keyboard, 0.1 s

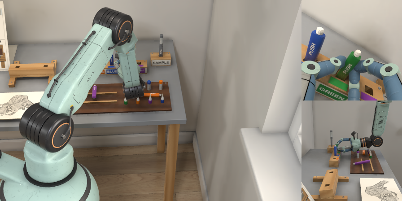R -91 1143 1419, -15 19 97, 99 1 15, 9, tips 0 -18 147, 6 8 142, -5 8 142. Base. Camera 2015, 1 70 71, 100 -1 0

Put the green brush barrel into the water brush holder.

> r1 x9
